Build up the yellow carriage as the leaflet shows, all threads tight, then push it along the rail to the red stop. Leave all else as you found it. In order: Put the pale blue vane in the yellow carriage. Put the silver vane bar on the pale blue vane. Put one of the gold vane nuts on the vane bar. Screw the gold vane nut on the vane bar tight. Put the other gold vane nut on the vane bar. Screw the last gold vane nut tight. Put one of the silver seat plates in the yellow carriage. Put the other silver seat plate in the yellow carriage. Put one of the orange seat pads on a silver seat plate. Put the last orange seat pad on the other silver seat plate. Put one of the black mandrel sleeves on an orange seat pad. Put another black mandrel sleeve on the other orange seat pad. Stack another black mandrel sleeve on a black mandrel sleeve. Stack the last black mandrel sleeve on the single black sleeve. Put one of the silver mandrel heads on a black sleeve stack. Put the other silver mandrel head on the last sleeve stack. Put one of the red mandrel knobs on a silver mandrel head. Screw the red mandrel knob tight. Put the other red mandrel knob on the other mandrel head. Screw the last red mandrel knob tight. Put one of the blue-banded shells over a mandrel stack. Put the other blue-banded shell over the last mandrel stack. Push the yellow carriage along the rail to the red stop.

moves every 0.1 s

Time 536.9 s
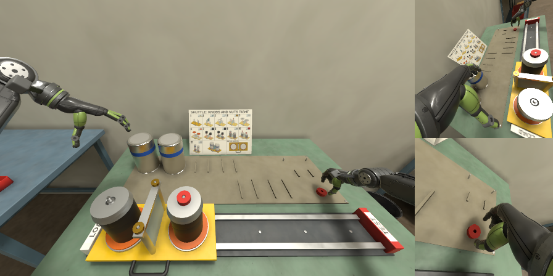C535 R646640351500600500520500598035t515512625i515581626m506543574r490541566l478539559e633558260 L419561340516597481424500435096t515524616i521382616m504381618r487381614l472384594e383556275 E500534

hold
hold
R498498499
hold
hold
R498508499
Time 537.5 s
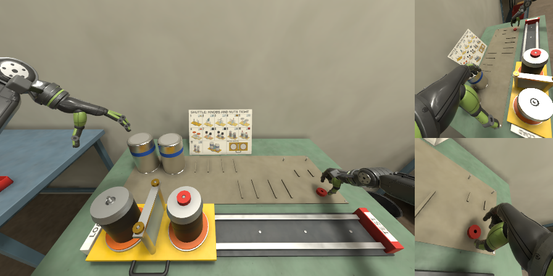C535 R645640351500600500520500598035t515512625i515581626m506543574r490541566l478539559e633558260 L419561340516597481424500435096t515524616i521382616m504381618r487381614l472384594e383556275 E500534

R498518498
R498521498
R499518499
R500510500500500500500
R499503499
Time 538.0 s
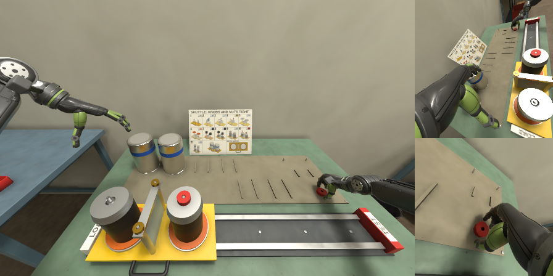C535 R645649351500600500520500598035t515512625i515581626m506543574r490541566l478539559e631561263 L419561340516597481424500435096t515524616i521382616m504381618r487381614l472384594e383556275 E500534

R500499499500500500500
hold
hold
hold
Rt500512500i500488500
hold
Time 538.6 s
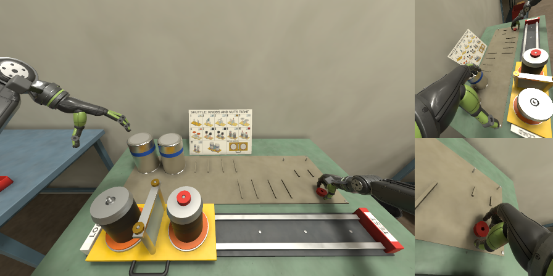C535 R645649351500600500520500598033t515514625i515580626m506543574r490541566l478539559e631562263 L419561340516597481424500435096t515524616i521382616m504381618r487381614l472384594e383556275 E500534

Rt500512500i500487500
Rt501502499i501496499
Rt501507498i501491498m500500498r500500498l501500499
Rt502513497i502486496m500500497r500500497l501500497
Rt501515497i501486497m500500497
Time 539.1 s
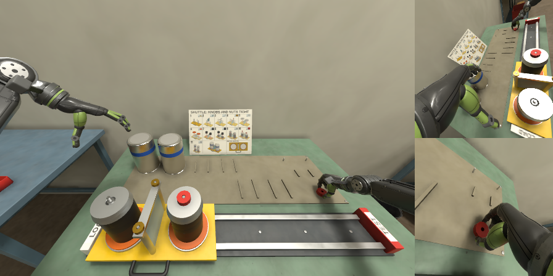C535 R645649351500600500520500598023t515520624i515572626m506543572r490541565l479539558e631562263 L419561340516597481424500435096t515524616i521382616m504381618r487381614l472384594e383556275 E500534

Rt501516497i502485497m500500497r500500497
Rm500500497r500500497l501501497
Rm500500497
Rm500500497r500500497
R499493499i501485496m500500497r500500497l500500498e500494500
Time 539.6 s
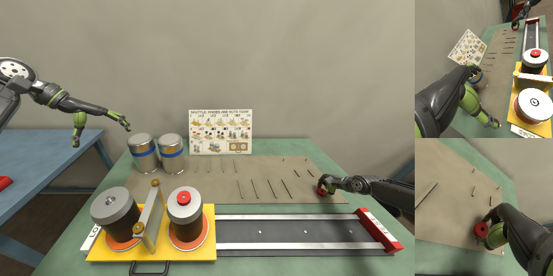C535 R645649351500600500520500598022t515520624i516571626m506544567r490541560l479540554e631562263 L419561340516597481424500435096t515524616i521382616m504381618r487381614l472384594e383556275 E500534

R498483498
R490476497500498500500m500500497r500501497l500500498
R478475494500494500500
R466476491500491500500
R457478489500489500500t501515497m500501498r499501499l500501499
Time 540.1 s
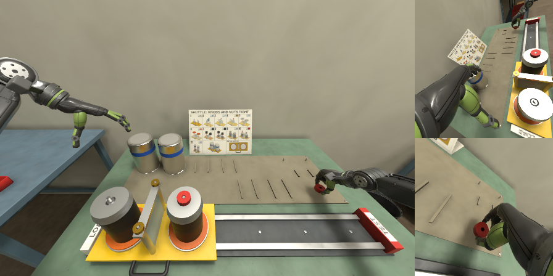C535 R634638348500600500510500599022t515520624i515571625m506544564r490541557l479540552e634557257 L419561340516597481424500435096t515524616i521382616m504381618r487381614l472384594e383556275 E500534

R452480489500488500500
R450480488500487500500
R450480488499487500500m500501500r500501499l500501499
R451480488499488501500
R451481488500488501500e499494499
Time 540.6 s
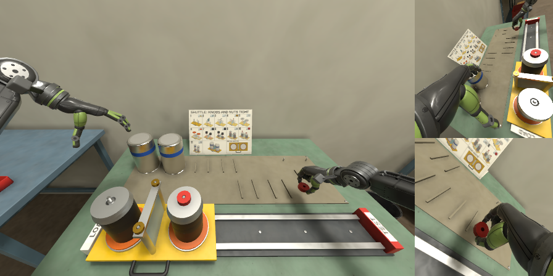C535 R607627342500600500487500599023t515520624i515571625m506545563r490543556l478542551e636555251 L419561340516597481424500435096t515524616i521382616m504381618r487381614l472384594e383556275 E500534

R451481488500487500500
R450481488500487500500
R450481488499487500500
R451480488499487501500
R451481488500488501500e495491514
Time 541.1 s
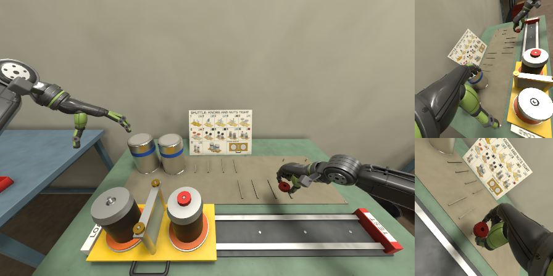C535 R580617336500600500463500593023t515520624i515571625m506545563r490543556l478542550e635553254 L419561340516597481424500435096t515524616i521382616m504381618r487381614l472384594e383556275 E500534

R451481488500488500500e492488520
R451480488500487500500e491488521
R450480488500487501500
R451481487499488500500
R451480487500488500500
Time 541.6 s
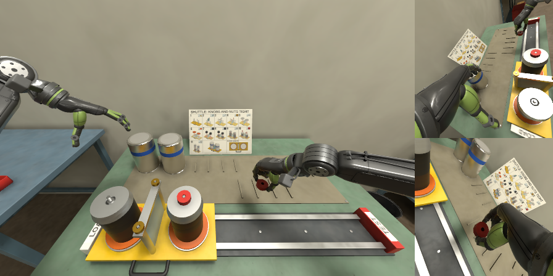C535 R553606330501600500442501582023t515520624i515571625m506545563r490543556l478542550e629545266 L419560340516597481424500435096t515524616i521382616m504381618r487381614l472384594e384556276 E500534

R451481488500487501500
R451481488500487501500e477483530
R451480488500487500500e475481530
R451480487500487500500e472482529
R452481487500488501500e470483527
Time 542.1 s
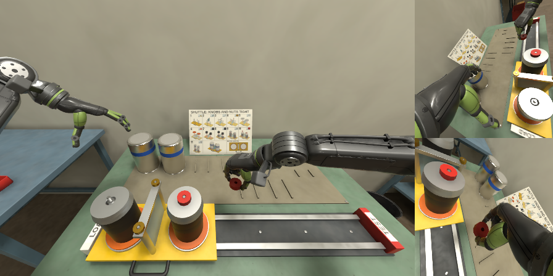C535 R526596323501600500424501565023t515520624i515571625m506545563r490543556l478542550e617536282 L419561340516597481424500435096t515524616i521382616m504381618r487381614l472384594e384556275 E500534

R452480488500488501500
R451480488500488501500
R451481487500487501500
R452481487500487501500
R456482488500488500500e463488517
